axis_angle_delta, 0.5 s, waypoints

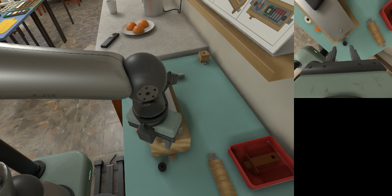R 432 54 133, 5 7 -100, 81 -59 0, 42. Camera 423 -174 524, 0 70 -71, 98 -13 -13

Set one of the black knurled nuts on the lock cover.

position: -0.4 -2.0 -8.2; rotation: -0.19 0.10 0.98 21.2
